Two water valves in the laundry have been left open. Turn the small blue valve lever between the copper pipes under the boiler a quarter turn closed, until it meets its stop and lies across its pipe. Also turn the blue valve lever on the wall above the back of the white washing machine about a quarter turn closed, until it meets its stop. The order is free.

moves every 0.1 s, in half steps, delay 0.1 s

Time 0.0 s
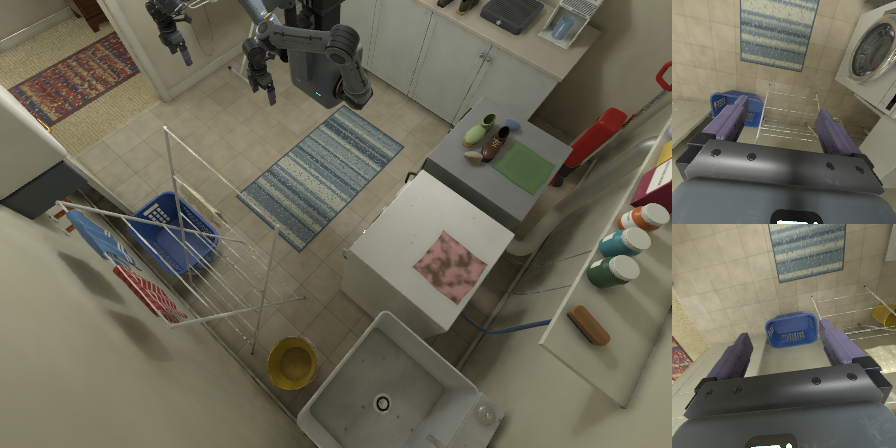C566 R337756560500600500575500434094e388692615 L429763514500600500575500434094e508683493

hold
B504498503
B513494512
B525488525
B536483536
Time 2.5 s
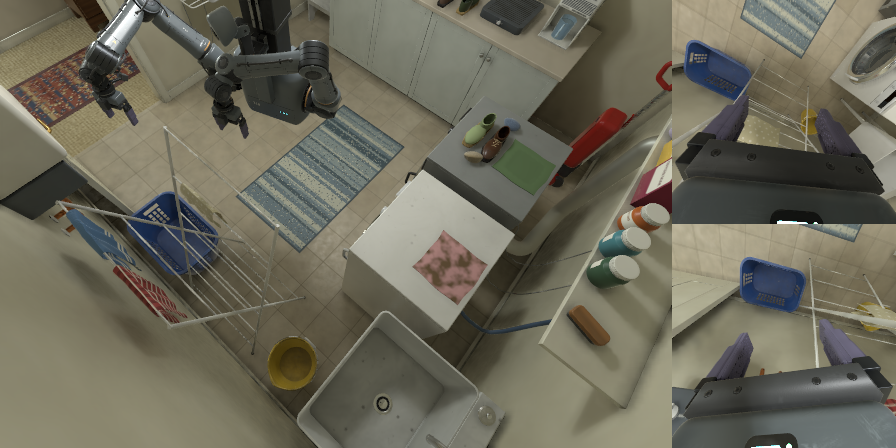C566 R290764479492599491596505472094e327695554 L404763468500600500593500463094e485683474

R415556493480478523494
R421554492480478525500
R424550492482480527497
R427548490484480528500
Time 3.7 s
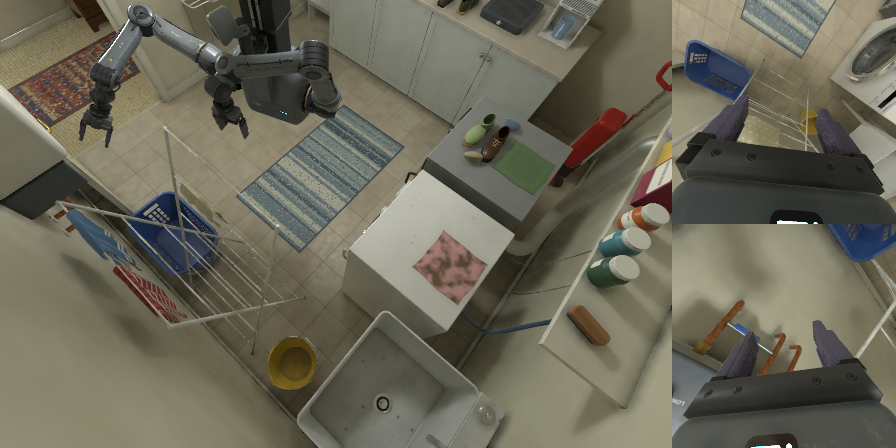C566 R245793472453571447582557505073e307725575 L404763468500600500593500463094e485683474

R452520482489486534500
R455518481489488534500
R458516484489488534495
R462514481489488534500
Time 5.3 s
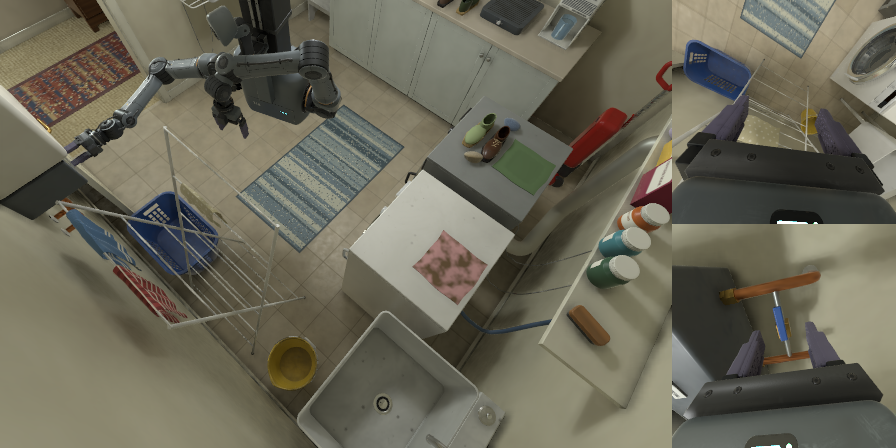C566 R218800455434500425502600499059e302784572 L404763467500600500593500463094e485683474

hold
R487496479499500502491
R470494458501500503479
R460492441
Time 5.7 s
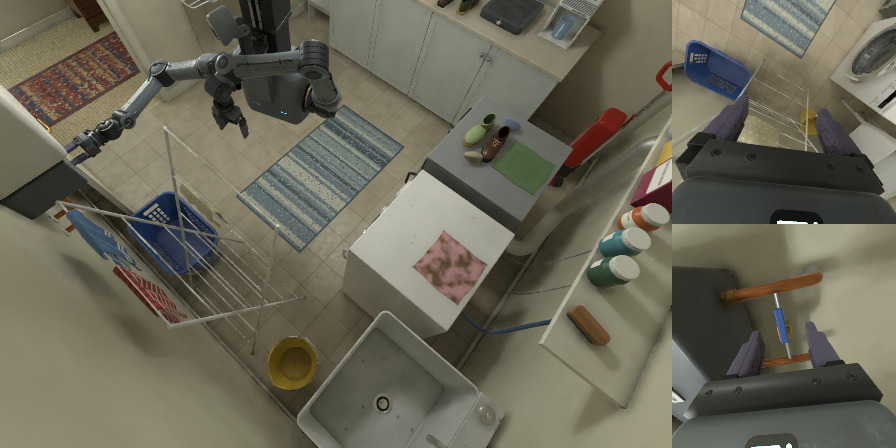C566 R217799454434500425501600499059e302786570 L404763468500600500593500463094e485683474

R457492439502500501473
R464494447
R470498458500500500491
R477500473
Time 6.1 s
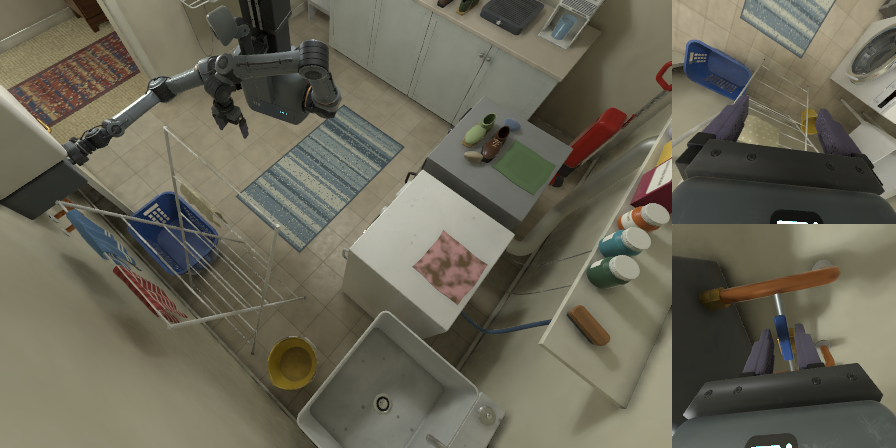C566 R207798440434500425500600500028e302793552 L404763467500600500593500463094e485682474

R485500483
R493500493
hold
hold
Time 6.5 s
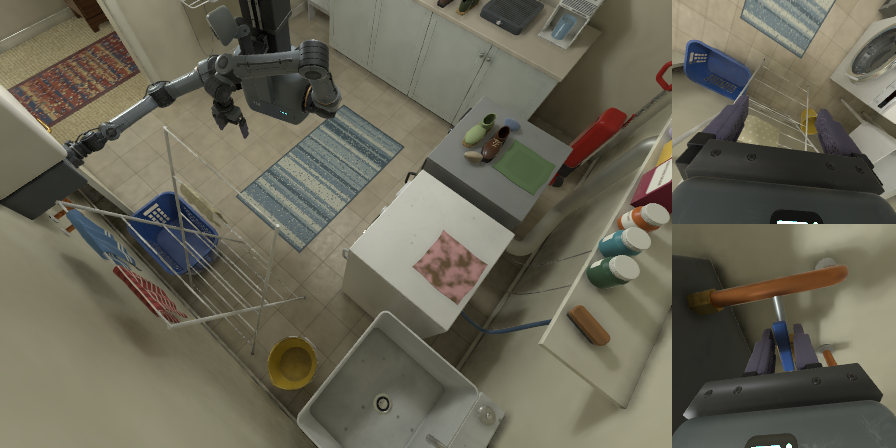C566 R205798437434500425500600500028e303793544 L404763468500600500593500463094e485682474

R500500500501500498472
R500500500
hold
hold
hold
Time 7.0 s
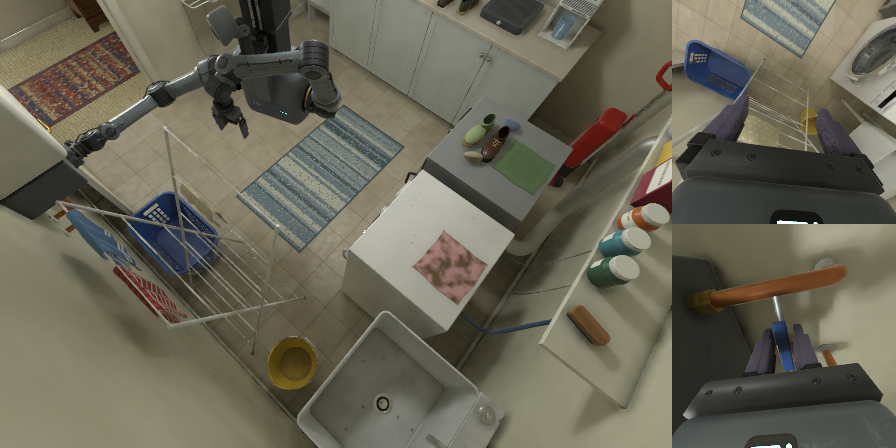C566 R205798437434500425501600500028e303793544 L404763468500600500593500463094e485683474

hold
R500502500500500500500
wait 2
R500506500494500494500
R500510500487500487500
R500514500478500475500
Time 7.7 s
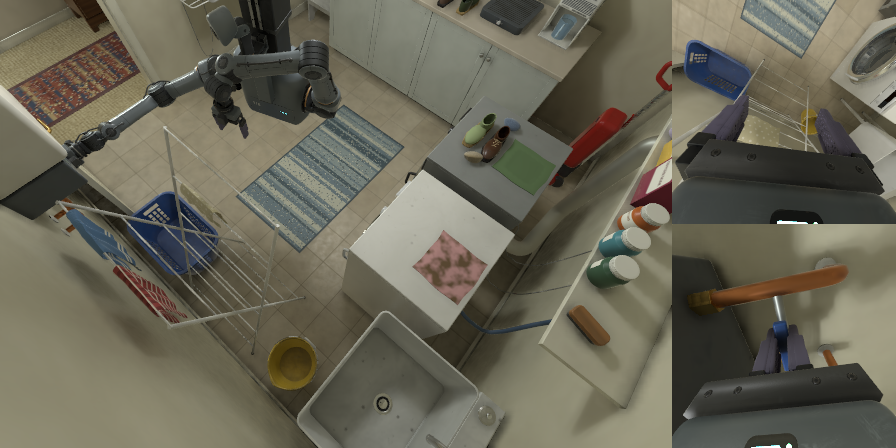C566 R205798437434500425501600499016e303793544 L404763468500600500593500463094e485683474

R501518498474500468500
R501520498472500467500
R504520498472500467500
R504522498472500467500
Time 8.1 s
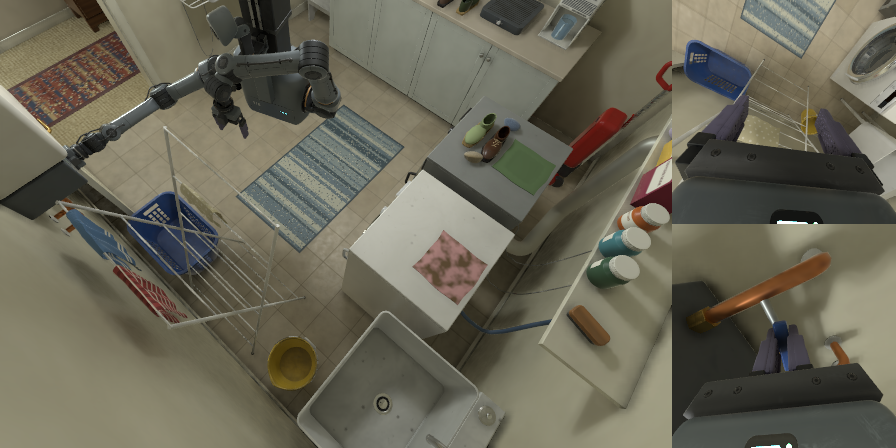C566 R205799437434500425517597485016e304796543 L404763468500600500593500463094e485683474

R505522496470500465500
R506522494470500465500
R506522494472500467500
R507522493472500467500
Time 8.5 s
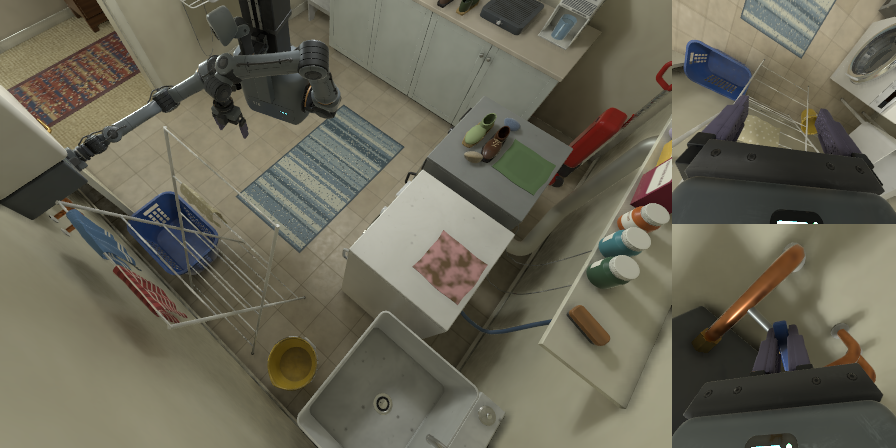C566 R205802436434500425538586466016e306799541 L404763468500600500593500463094e485683474

R509522494472500467500
R510522492472500467500
R511522491472500467500
R511522491472500467500
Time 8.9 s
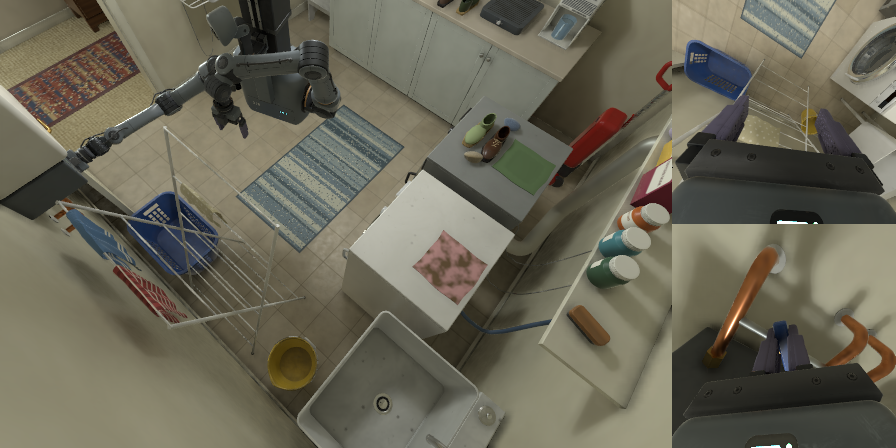C566 R207804435434499425554570453016e308802540 L404763468500600500593500463094e485683474

R512520489472500467500
R514520490473500465500
R515520488471500464500
R516518487471500464500
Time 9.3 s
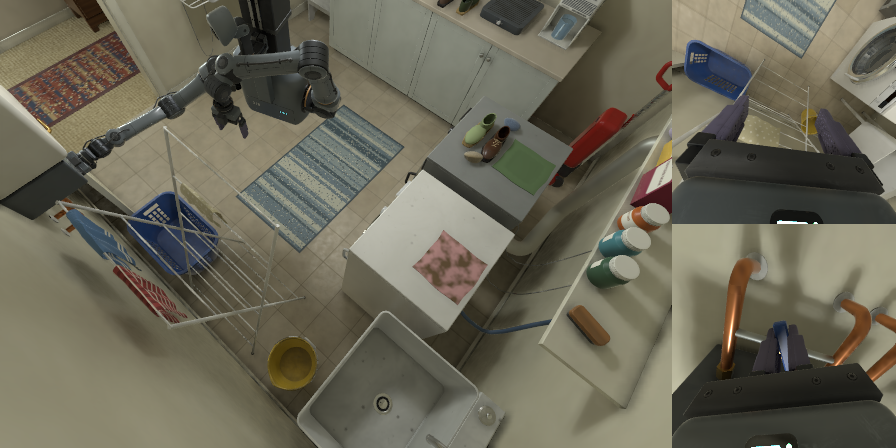C566 R208806434434499425566548442016e310806537 L404763468500600500593500463094e485683474

R516518487472500467500
R516518487472500467500
R517516485473500465500
R517516485473500465500
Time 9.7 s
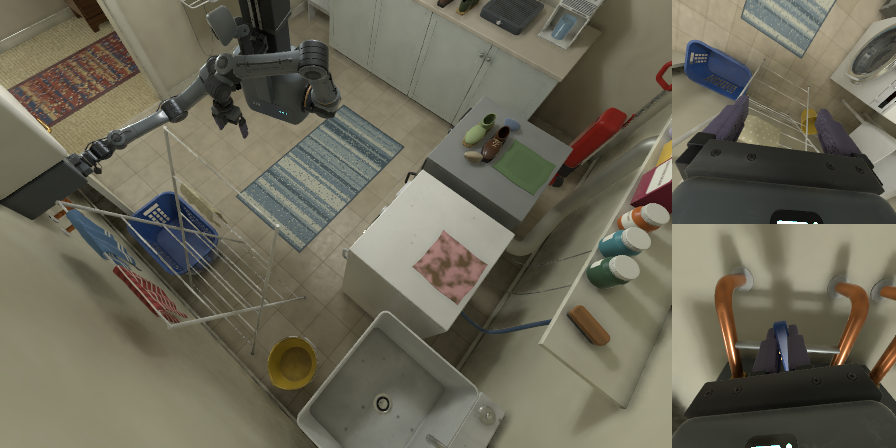C566 R210807432434499425573522436016e313809535 L404763468500600500593500463094e485683474

R518514483472500467500
R517514485475500469500
R517512485477500473500
R516512487482500476500
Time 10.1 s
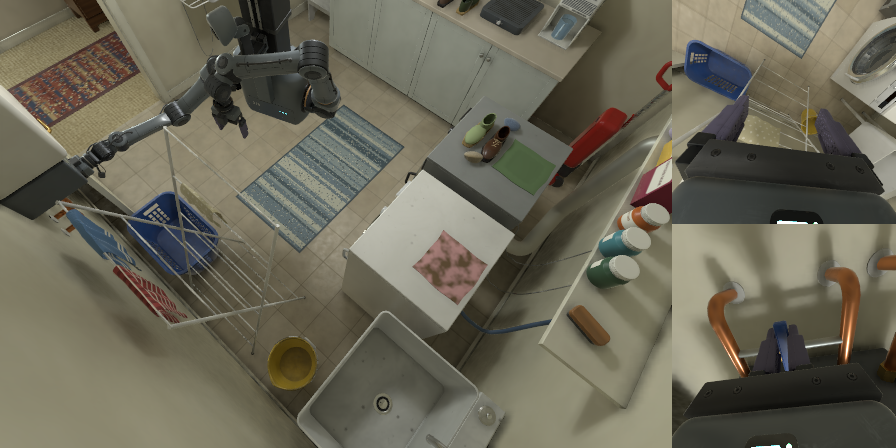C566 R212807431434499425575498434016e316811532 L404763468500600500593500463094e485683474

R517512485485498480500
R517512485487498484500
R517512485490498486500
hold
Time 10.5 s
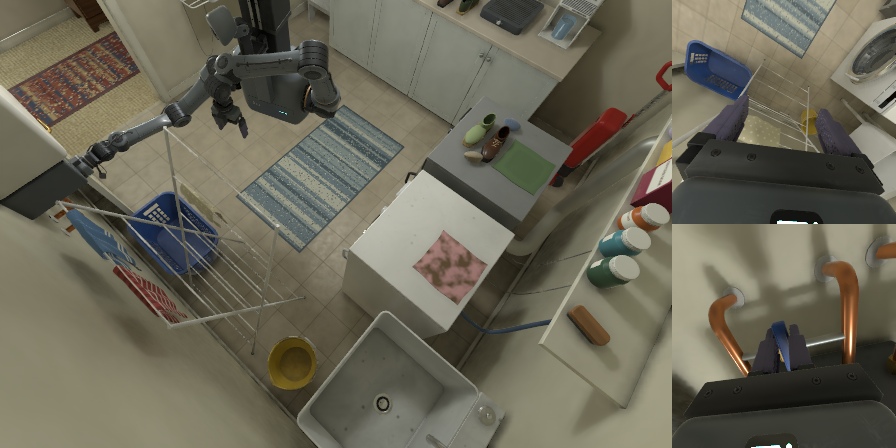C566 R212807431434499425574491434018e317812531 L404763468500600500593500463094e485683474

hold
R510506492494498494510
R504502498499500497518
R502502497
hold
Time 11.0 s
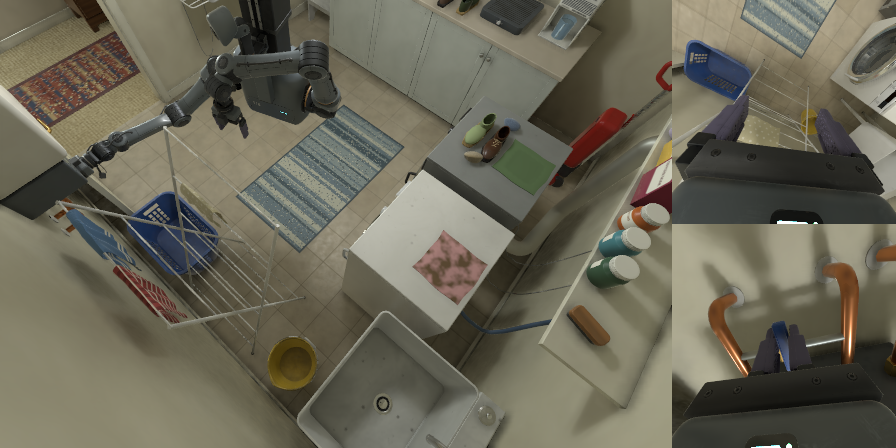C566 R212807431434500425575493434017e316812531 L404763468500600500593500463094e485683474

R501500498
R499498502497500498500
hold
R503500502
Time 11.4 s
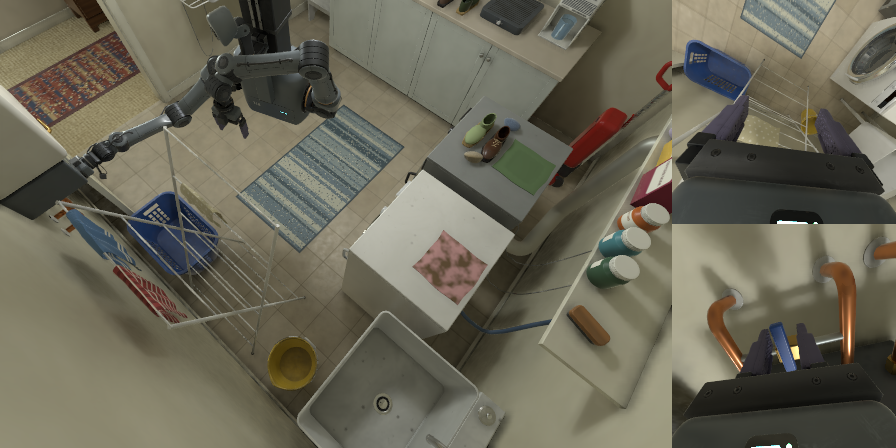C566 R212807430434500425575490434036e317812530 L404763468500600500593500463094e485683474

R521498519
R539498539502500501503
R556498550506494506500
R564494548508488513500
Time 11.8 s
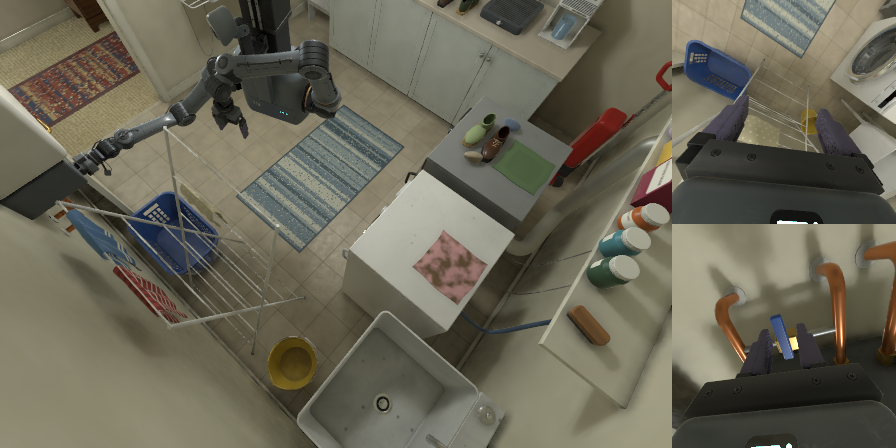C566 R216807435434500425575490434036e319817537 L404763467500600500593500463094e485683474

R566490542514482519500
R566490538518478524505
R567488536518476527500
R572490537515476527500
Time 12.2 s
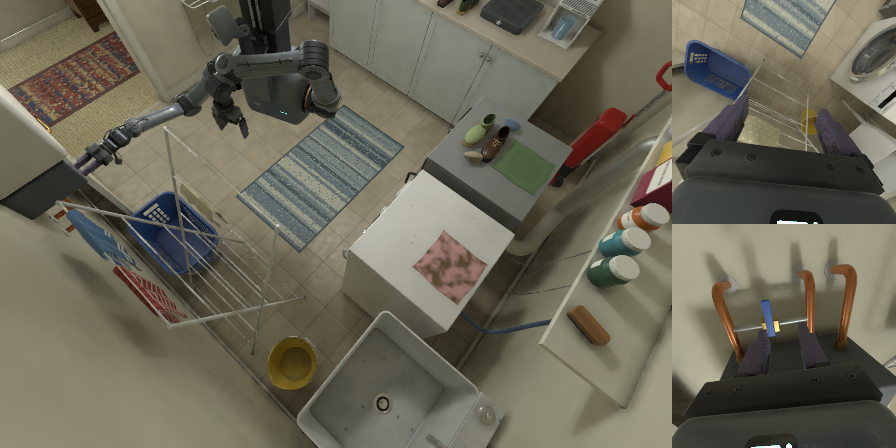C566 R233805445445500416583509445041e321821556 L404763468500600500593500463094e485683474

R575488536515476527500
R577488535514476529503
R579486537511476529500
R582486539510476528500
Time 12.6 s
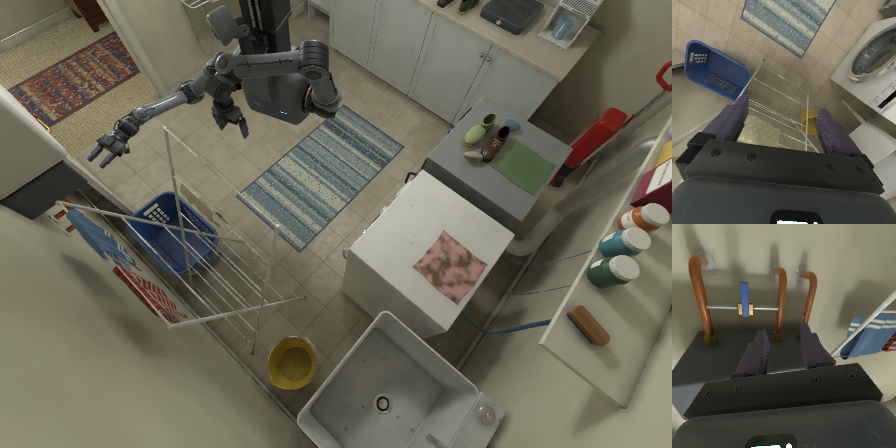C566 R249802454460500408587533463044e323819573 L404763468500600500593500463094e485683474

R585484538510476528500
R585484538509476530503e517476567
R585484538508476532500
R585482538506476531500
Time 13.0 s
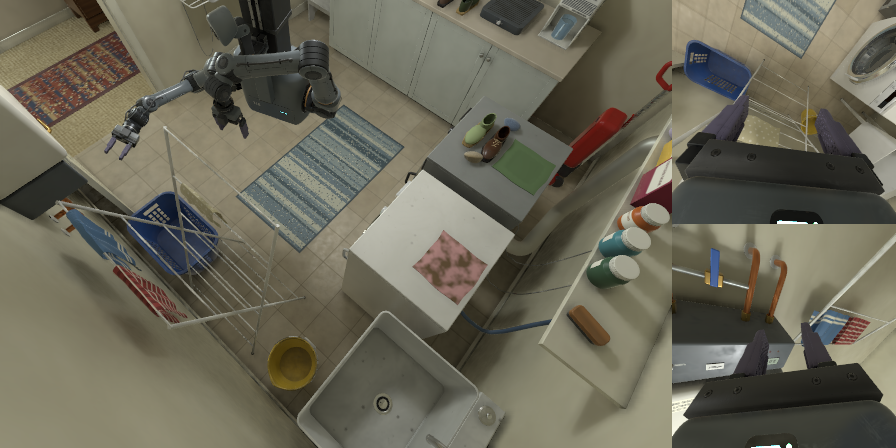C566 R268799462477500403582554481047e327815589 L404763468500600500593500463094e485683474

R588482538504476529500
R588482538503476531503
R588482538502476533500
R587482535500476532500
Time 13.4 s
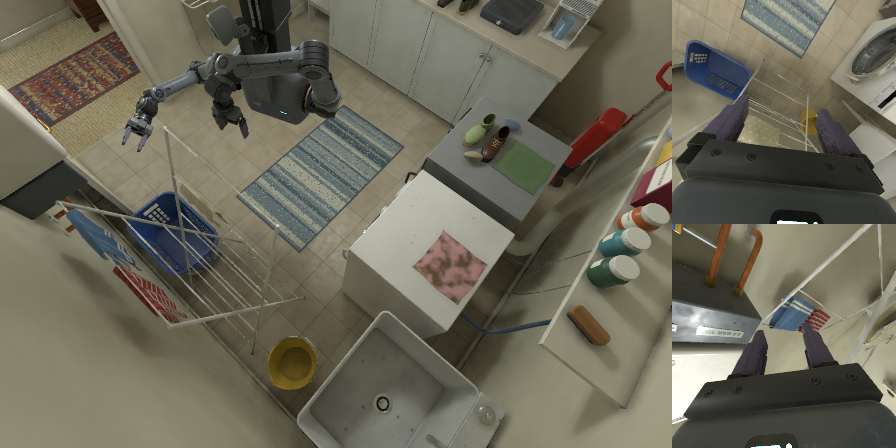C566 R287795471494500400569572496050e333811600 L404763468500600500593500463094e485682474

R587482535499476531500
R586480534497476529503
R583482534496478531500
R581482533496476531500
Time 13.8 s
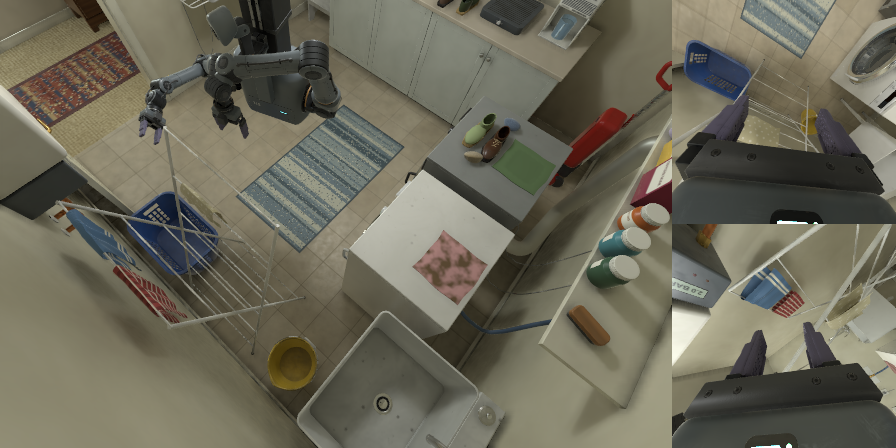C566 R307791478511500401551586506053e339808609 L404763468500600500593500463094e485682474

R580482532494476530500
R579482529491476530503e525496517
R576482527490476529500e527518504
R573484528491476528500e523520498
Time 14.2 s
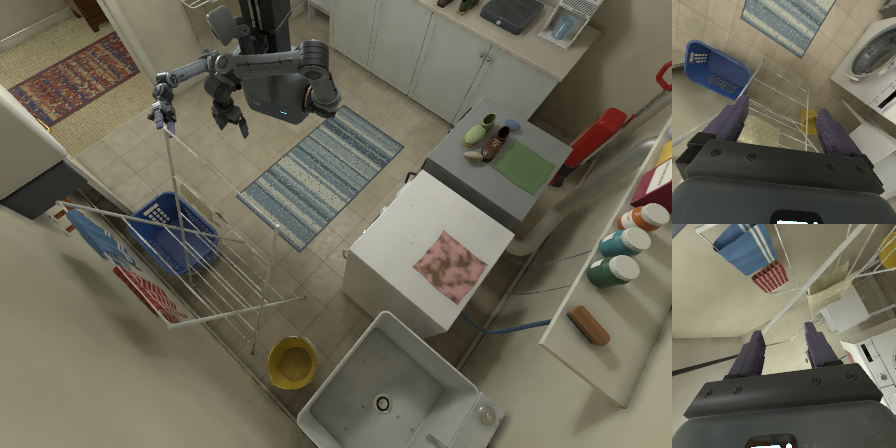C566 R324787485529500404528596508056e345805615 L404763468500600500593500463094e485682474

R570484525488476528500e514504505
R564484524488478528500
R551488518490482522500
R537492513492484516503e501506496
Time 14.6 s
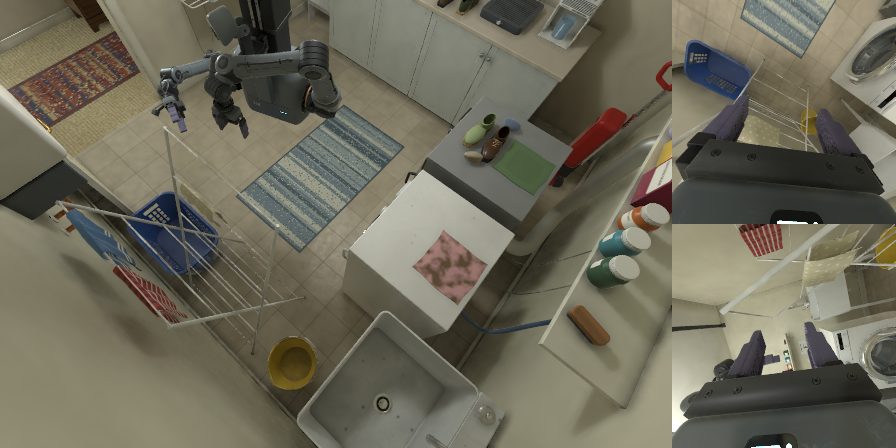C566 R339784491544500410506600503056e349807616 L404763468500600500593500463094e485683474

R520494506494490508500e498512492
hold
R500500500
hold
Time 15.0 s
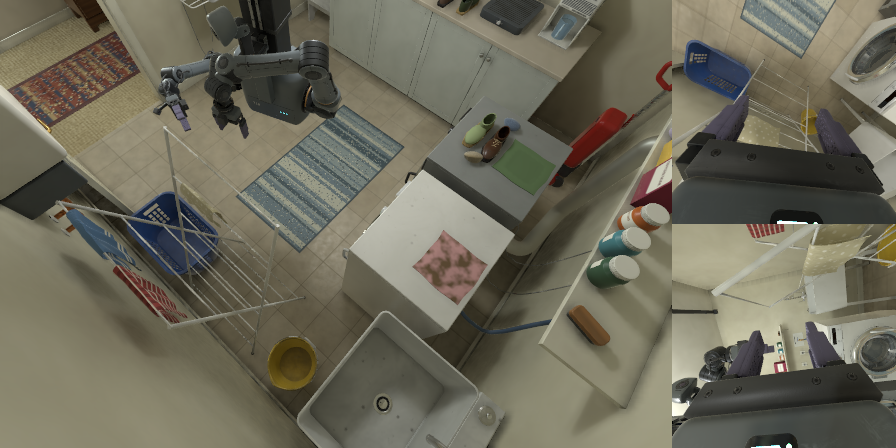C566 R343783492549500413500600500059e349808615 L404763468500600500593500463094e485683474

R500500500
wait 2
B498502501
B494509505
B488518511
R506502499500500500500 B481527517
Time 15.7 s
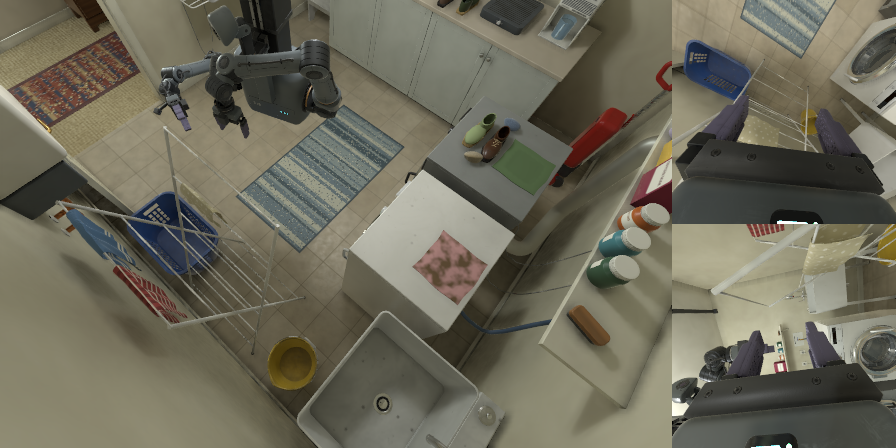C566 R343782492549500413500600500059e351808615 L405763468500600500593500463094e487683475

R504502501 B476535522
B471542526
B467547529
B464550531
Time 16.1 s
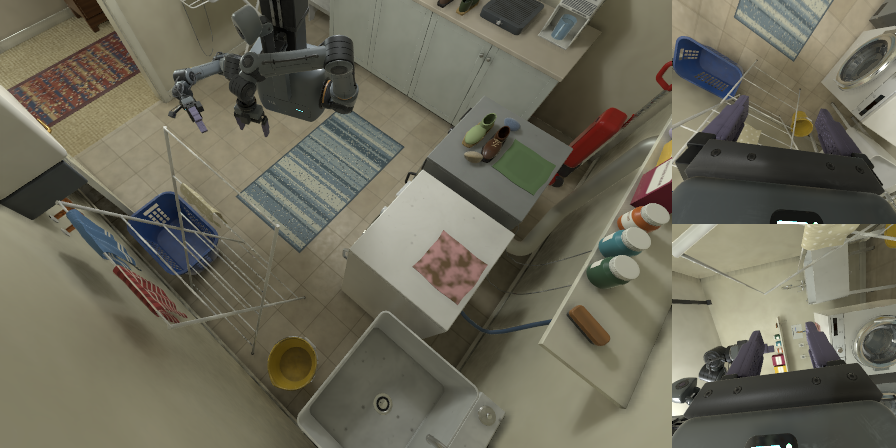C566 R365783490555500417500600500059e363808613 L428763470500600500595500470094e509683482

B463552533
B462553533
B463552532
B465549531
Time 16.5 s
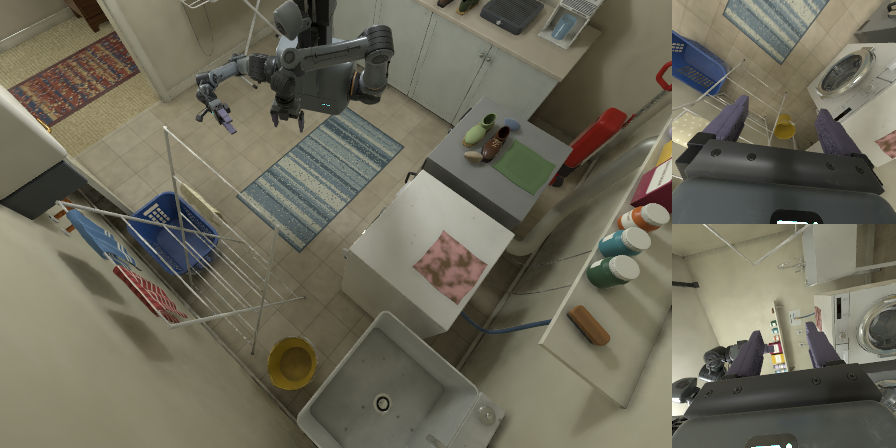C566 R398783490563500422500600500059e383808612 L463763476500600500598500479094e541683496

B468544528
B473538524
B478531520
B484523515
